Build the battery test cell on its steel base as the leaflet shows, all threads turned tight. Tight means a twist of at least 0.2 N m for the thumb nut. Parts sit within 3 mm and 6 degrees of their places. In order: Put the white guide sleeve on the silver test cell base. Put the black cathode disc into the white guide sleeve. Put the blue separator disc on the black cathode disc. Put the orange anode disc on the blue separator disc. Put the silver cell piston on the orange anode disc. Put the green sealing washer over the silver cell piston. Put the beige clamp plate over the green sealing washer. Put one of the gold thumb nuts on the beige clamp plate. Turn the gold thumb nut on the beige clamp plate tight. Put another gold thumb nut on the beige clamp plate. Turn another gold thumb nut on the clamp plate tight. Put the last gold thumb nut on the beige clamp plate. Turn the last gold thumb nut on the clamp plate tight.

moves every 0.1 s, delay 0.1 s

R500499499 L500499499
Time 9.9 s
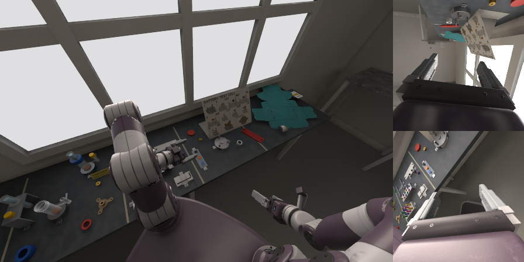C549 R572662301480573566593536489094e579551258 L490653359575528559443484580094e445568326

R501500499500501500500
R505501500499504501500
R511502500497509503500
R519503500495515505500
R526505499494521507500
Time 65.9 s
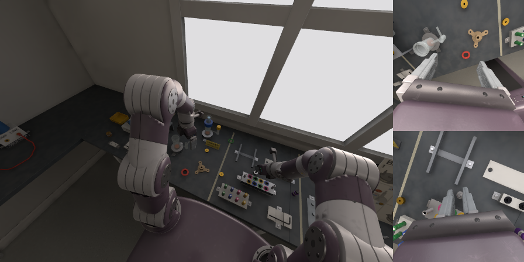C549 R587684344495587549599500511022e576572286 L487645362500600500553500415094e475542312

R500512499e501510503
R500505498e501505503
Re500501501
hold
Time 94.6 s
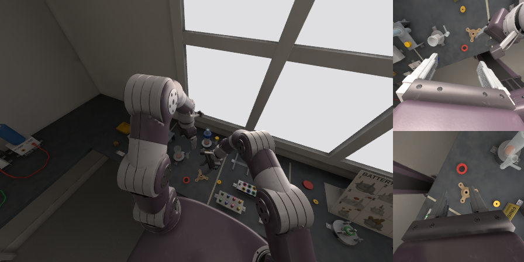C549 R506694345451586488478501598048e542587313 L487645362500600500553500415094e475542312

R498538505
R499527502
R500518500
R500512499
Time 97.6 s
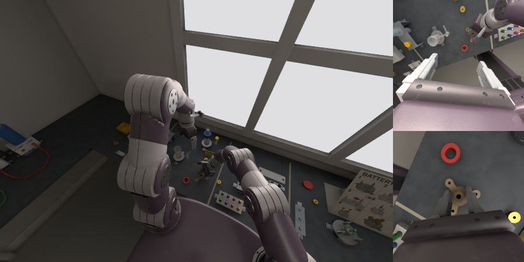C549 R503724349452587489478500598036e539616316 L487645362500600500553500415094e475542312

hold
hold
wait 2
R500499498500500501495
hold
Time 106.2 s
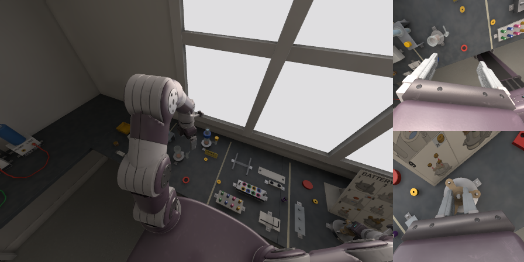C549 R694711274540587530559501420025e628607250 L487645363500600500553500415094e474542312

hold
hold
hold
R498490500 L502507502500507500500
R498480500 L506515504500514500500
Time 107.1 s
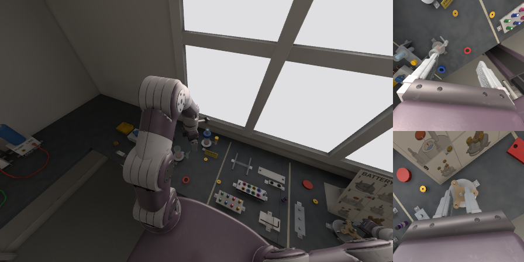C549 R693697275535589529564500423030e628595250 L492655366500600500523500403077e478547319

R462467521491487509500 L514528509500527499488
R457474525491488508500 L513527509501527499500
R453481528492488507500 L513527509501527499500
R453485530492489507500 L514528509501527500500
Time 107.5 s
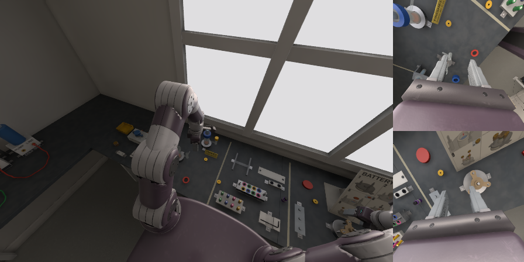C549 R678685285520595523577499436050e622579257 L498667370500600500484500401050e483555328

R452487531492489507500 L514528509500527500500
R453488530491488506500 L514528509500527499500
R452488530491488506500 L515529509500527499500
R452488529491489505500 L515531509501526499500
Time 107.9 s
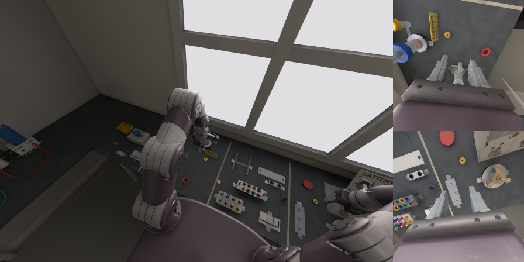C549 R658680298509599514587499450050e614570267 L504679374500600499447499415050e489564335

R455489528491489505500 L514532509501526499500
R459490525492490504500 L513532508500527499500
R468492520494492504500 L512531507500527499500
R477494514496494503500 L510530507501527499500
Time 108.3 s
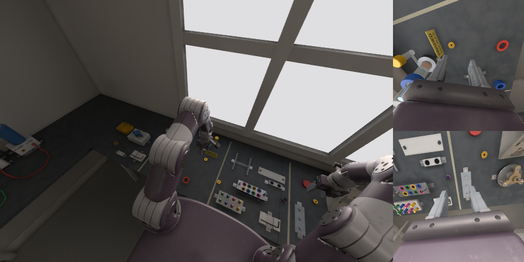C549 R641676309502600503593499463050e604566277 L511693377500600499419499442050e494576341

R488496507 L508529505501527499500
R495498501499499501500 L507527504501527500500
L505526503500527500500
R499499499500500500500 L504526502500526499500
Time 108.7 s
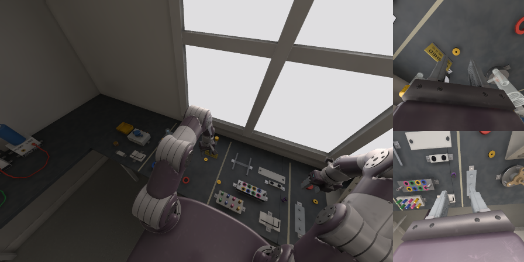C549 R637675312500600500594500467050e601565280 L514705380499600500403499477050e498588345

L502523501500523499500
L500519500501518499500
R499499499 L499515500501511500500
L499512499
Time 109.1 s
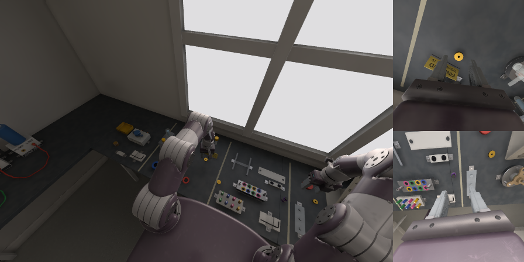C549 R637675312500600500594500467050e601565280 L515715380500600500400500508050e500598347

L499506499
hold
hold
hold
hold
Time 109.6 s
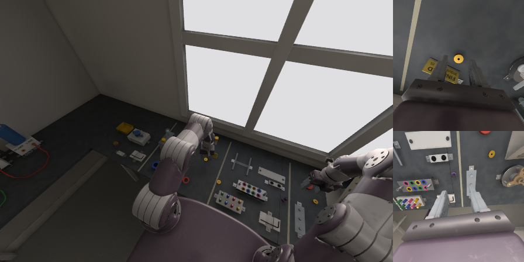C549 R637675312500600500594500467050e601565281 L515717381500600500400500510050e500601348

L499504501500500499488
L499509503
L499514503
L499516501
L499514500
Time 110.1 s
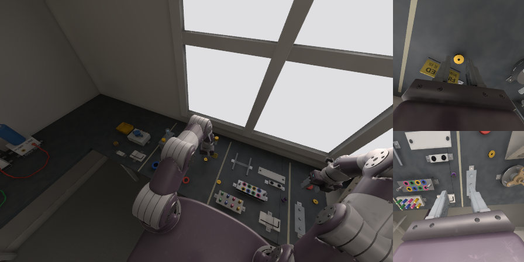C549 R637675312500600500594500467050e601565281 L515721382500600500400500510038e500604349

L499509499
L499504499
hold
hold
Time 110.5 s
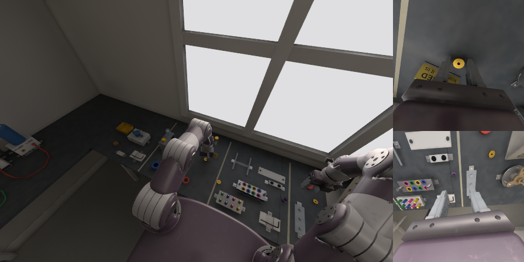C549 R637675312500600500594500467050e601565280 L515726382500600500400500510038e500609349

hold
hold
L499499499500500500478
hold
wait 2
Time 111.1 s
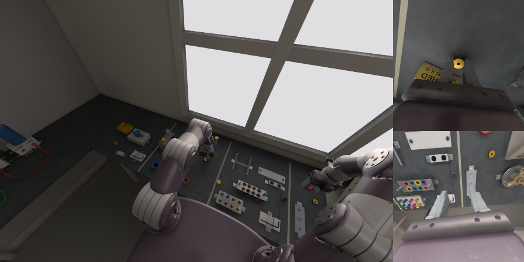C549 R637675312500600500594500467050e601565280 L515726382500600500400500510025e500609349

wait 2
L499491500500499500500
L499483499500497500500
L500477498500491500500
L502474496500485500500
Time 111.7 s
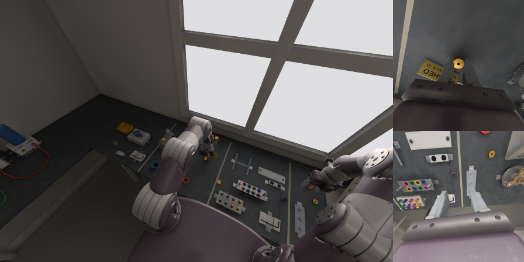C549 R637675312500600500594500467050e601565280 L515721381500600500400500506025e500606349

L506474493500481500500
L509476490500480500500
L512478486499481500500
L514479483499481500500
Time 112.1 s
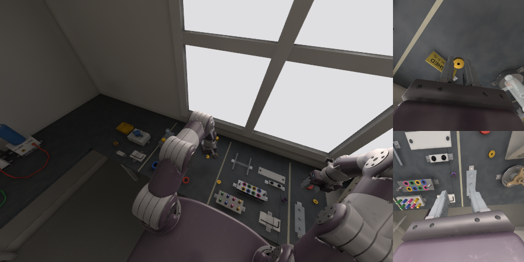C549 R637675312500600500594500467050e601565281 L518711378500600501402501479025e501596346

L517482479500480500500
L520484476500480500500
L524485473499481500500
L526487471499481500500
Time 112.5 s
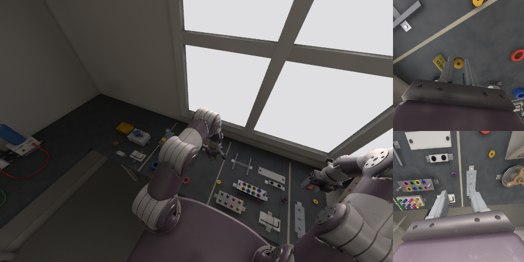C549 R637675312500600500594500467050e601565281 L526704370500600501412501452025e506588340

L526489471500481500500
L525491472500480499500
L524491473500480499500
L524491473499480500500
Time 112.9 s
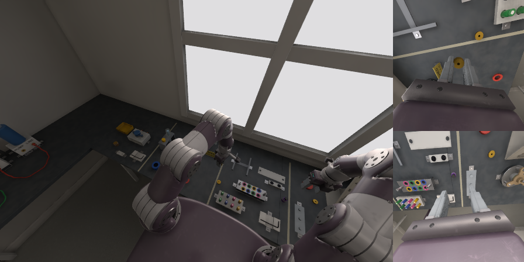C549 R637675312500600500594500467050e601565281 L537700358501600500429501429025e513583332

L524491473499481500500
L525491473500481499500
L524491473500480499500
L524492473500480500500
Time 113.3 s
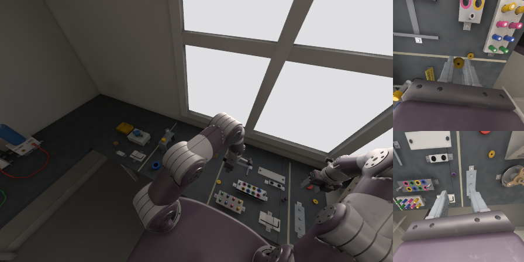C549 R637675312500600500594500467050e601565281 L548696347501600500452501412025e519580324

L524491473500480500500
L524491473500481499500
L524491473500481499500
L523491473500481500500
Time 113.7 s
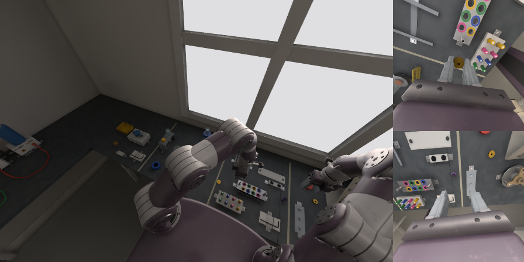C549 R636675312500600500594500467050e601565281 L559693335501600501479501402025e525578316

L519493478499483500500
L514494484499487499500
L507497491500493499500
L502498496
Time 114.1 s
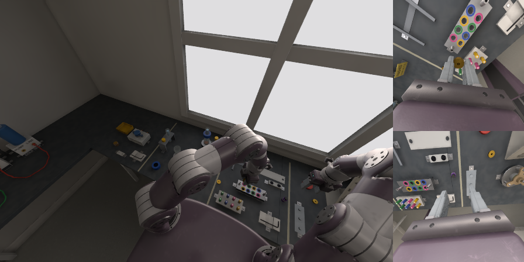C549 R636675312500600500594500467050e601565281 L567690327501600500501500400025e528578309

hold
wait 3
L498499500
L498499501
hold
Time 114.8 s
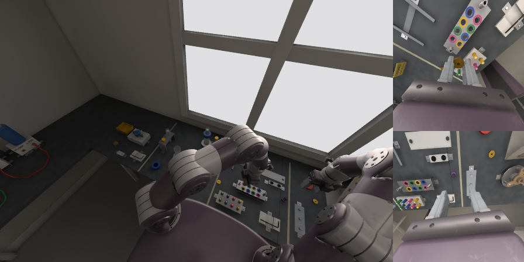C549 R636675312500600500594500467050e601565281 L567690327501600500501500400025e529577309

hold
hold
B500498500
B500494500
B500487500
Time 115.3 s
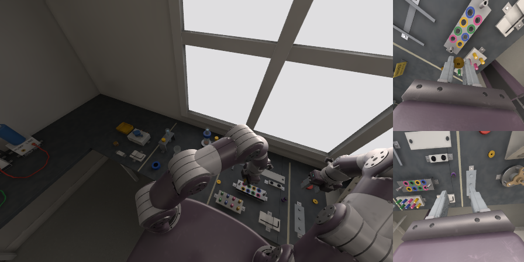C549 R637675312500600500594500467050e601565281 L567690327501600500501500400025e529577309

B500479500
B500471500
B500465500
B500458500
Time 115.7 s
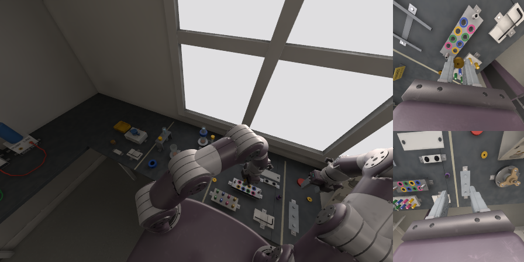C549 R637674312500600500594500467050e600565281 L568690327502600500501500400025e528577309

B500453500
B500448499
B499443499
B499440500
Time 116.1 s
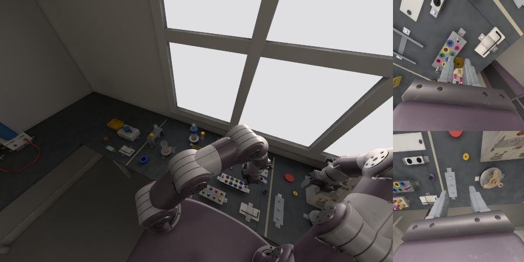C549 R637675312500600500594500467050e599565282 L567690327501600500501500400025e527577310

B500437500
B500435499
B500433499
B500433500
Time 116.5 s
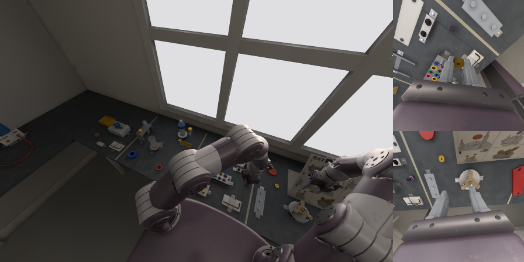C549 R637675312500600500594500467050e598565282 L567690327501600500501500400025e526577310

B500433500
B500434500
L498499499 B500436499
B500439499
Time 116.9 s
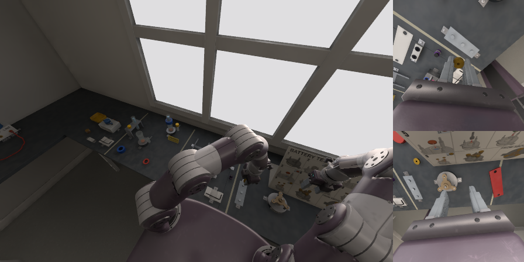C549 R636675312500600500594500467050e597565283 L567690327501600500501500400025e525577310

B499443500
B499447500
B500452500
B500457500
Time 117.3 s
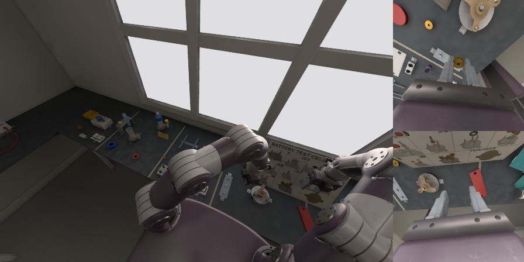C549 R636675313500600500594500467050e598565282 L566690327501600500501500400025e525577310

B500463500
B500470500
B500477499
B500484499
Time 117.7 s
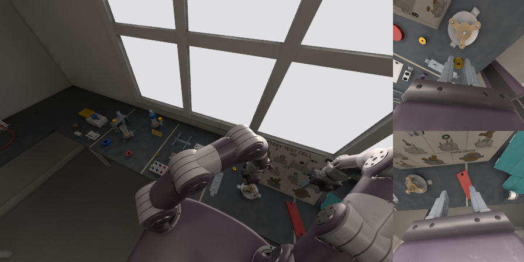C549 R636675313500600500594500467050e598565282 L566691327501600500501500400025e526577310

B500492500
hold
hold
hold
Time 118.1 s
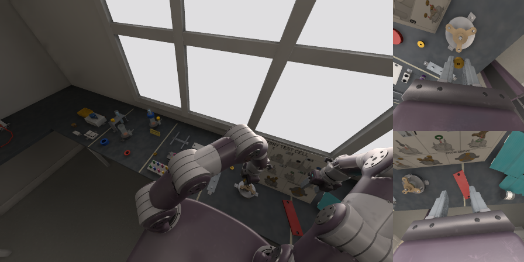C549 R636675313500600500594500467050e600565281 L566690327501600500501500400025e528577309

hold
hold
hold
hold
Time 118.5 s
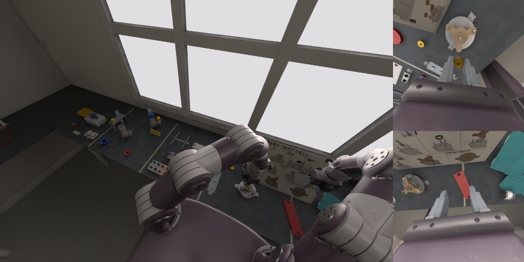C549 R636675312500600500594500467050e601565281 L567690327501600500501500400025e528577309

hold
L498504501500497500500
L499510501500494500500
L500519500500494500500
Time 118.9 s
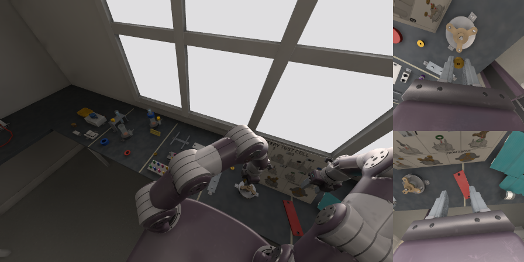C549 R636675312500600500594500467050e601565281 L567692327501600500504500400025e529578309

L499526500500494500500
L498525500500496500500
L498519500500497499500
L499514499
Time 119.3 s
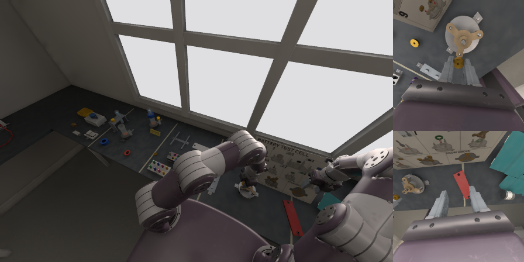C549 R636675312500600500594500467050e601565281 L567702327500600500511500401025e531586310

L498510499
L499505499
R499499499
hold
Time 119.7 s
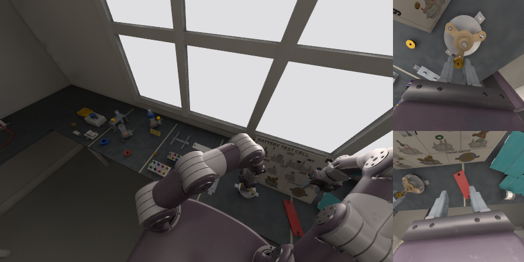C549 R636675312500600500594500467050e601565281 L567706327501600500512500401025e533590311

hold
hold
L499501498
L500503496
L500504497500500501500
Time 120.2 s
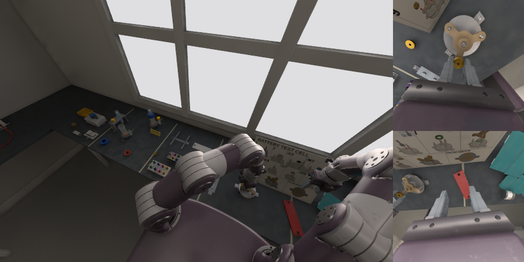C549 R636675312500600500594500467050e601565281 L567706327501600500512500401025e533590311

L499503499
L499503499
L499503499
L498502500
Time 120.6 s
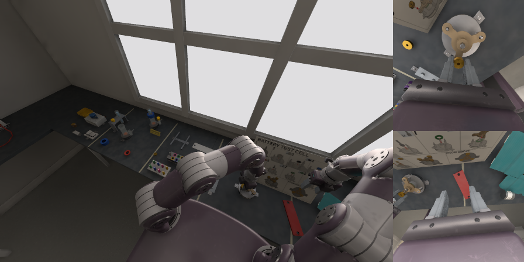C549 R636675312500600500594500467050e601565281 L568708326500600500512500401025e534592310

L498502500
L499502499
L499502499
L499501500
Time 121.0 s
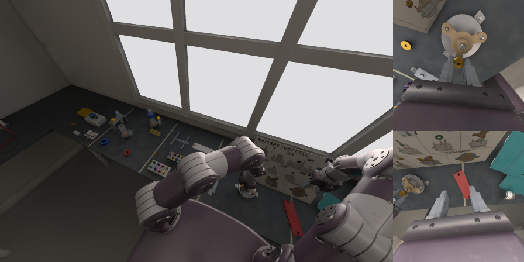C549 R636675312500600500594500467050e601565281 L568710326500600500512500401025e534593311

hold
hold
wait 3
L498500500500504499500
L498500500500523499500
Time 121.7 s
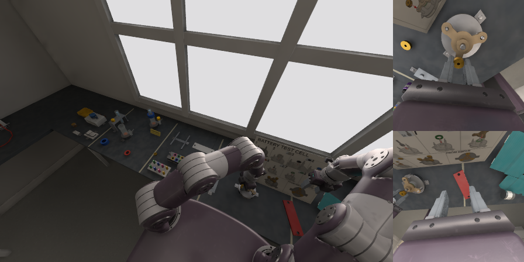C549 R637675312500600500594500467050e601565281 L568710326500600500512500401025e534594311

L498500500500544500500
L498500499500555500500
L498499499500557500500
L498499499500557500500
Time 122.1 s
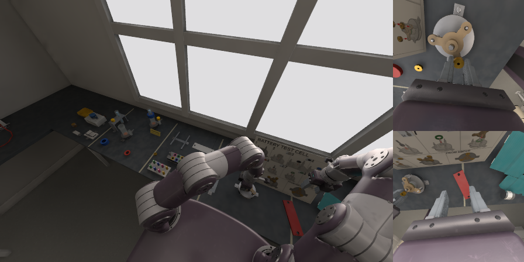C549 R636675312500600500594500467050e601565281 L567710326501600500451501413025e534593311

L498499499500557500500
L498499499500556500500
L498499499500557500500
L498499499500557500500
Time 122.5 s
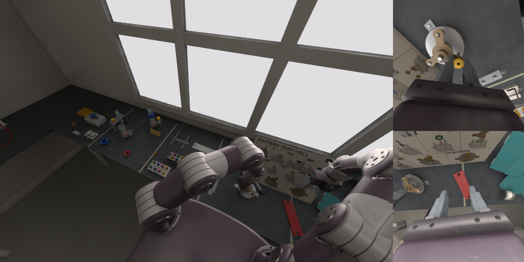C549 R636675312500600500594500467050e601565281 L567710326501600500403501476025e534593310

L498499499500557500500
L498499499500557500500
L498499499499557500500
L498499499499557500500
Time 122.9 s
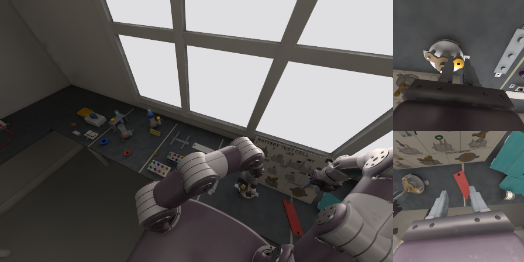C549 R636675312500600500594500467050e601565281 L567710326501600500417500556025e534593310

L497499499500557500500
L497499499500557500500
L497499499500556500500
L497499499500557500500
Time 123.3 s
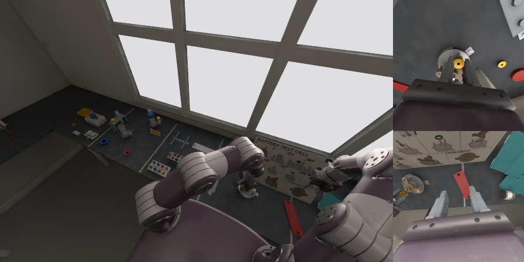C549 R636675312500600500594500467050e600565281 L567710326501600500485500599025e533594311

L497499499500557500500
L497499500500557500500
L497499500500557500500
L497499500500557500500
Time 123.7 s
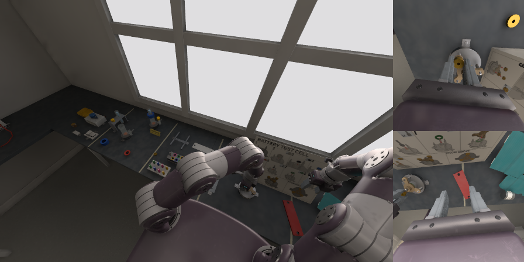C549 R636675312500600500594500467050e600565281 L567710326501600500563499578025e533594311

L497499500500557500500
L498499500501556500500
L498499500501557500500
L498499500500557500500
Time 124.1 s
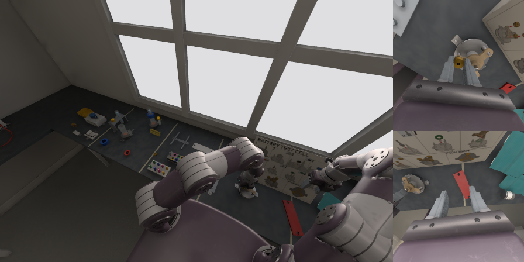C549 R636675312500600500594500467050e601565281 L567710326501600500600499507025e533594311

L498499500500556500500
L498499500500556500500
L498499500500553500500
L498499500500534500500
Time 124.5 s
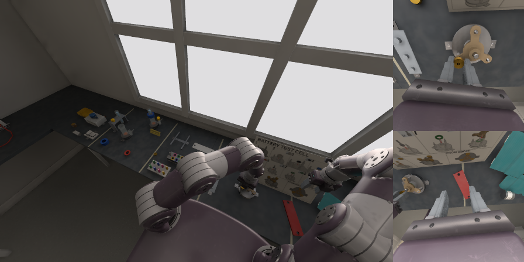C549 R636675312500600500594500467050e601565281 L567710326500600500573500432025e533594311

L498499500500513500500
hold
hold
L498499500500500500510
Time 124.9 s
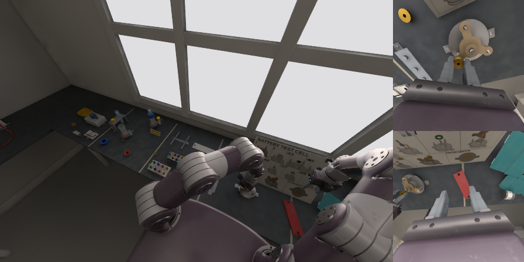C549 R636675312500600500594500467050e601565281 L567710326500600500557500418025e533594311

L498499500500500500504
hold
hold
L499498499500499500500
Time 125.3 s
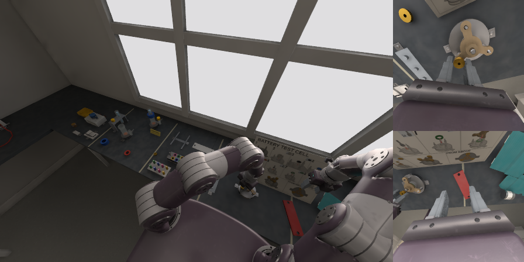C549 R636675312500600500594500467050e601565281 L567710326500600500557500418029e534594311

L499495499500492500500
L499492500500482500504
L499493500500467500500
L499496500501453500500
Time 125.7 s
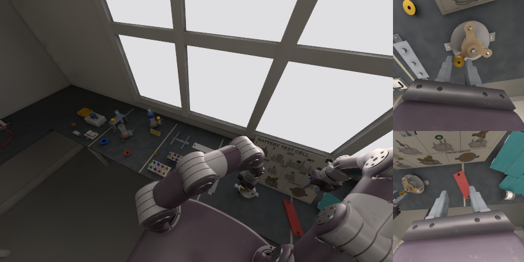C549 R636675312500600500594500467050e601565281 L567708326500600500571500430033e533593311

L499499499501446500500
L499500499500445500500
L499499500500445500500
L499499500500445500500
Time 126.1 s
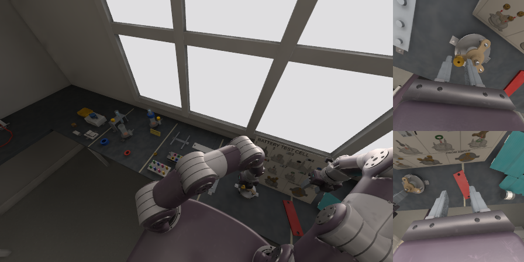C549 R636675312500600500594500467050e601565281 L567708326500600500600500500033e533592310

L499499500501445500500
L498499499501445500500
L499499499500445500500
L499499499500445500500
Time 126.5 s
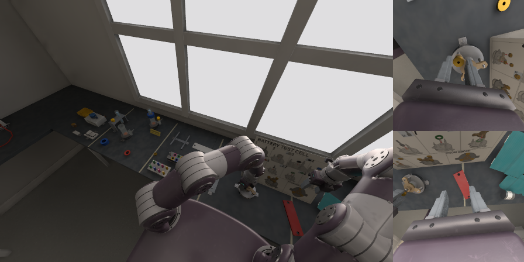C549 R636675312500600500594500467050e601565281 L567708326501600500570499571033e533592310

L498499500500444500500
L498499500500445500500
L499499500500445500500
L499499499500444500500
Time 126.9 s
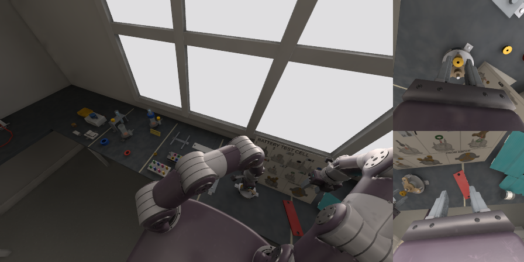C549 R636675312500600500594500467050e601565281 L567708326500600500497500600033e533592310

L499499499500445500500
L498499499500445500500
L499500500500445500500
L499500500500445500500
